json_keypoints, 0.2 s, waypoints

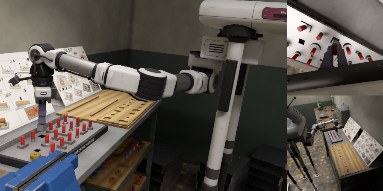R 660 443 947, 0 0 -100, 77 -63 0, 11. Camera -30 1107 1294, 42 -87 -25, -89 -45 9
{"arm": {"points": [659.5, 442.9, 1067.5, 647.6, 453.0, 947.5, 671.6, 433.4, 947.5]}}

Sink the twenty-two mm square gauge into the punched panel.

{"arm": {"points": [659.5, 441.5, 1057.4, 651.9, 449.0, 937.5, 667.5, 436.2, 937.4]}}
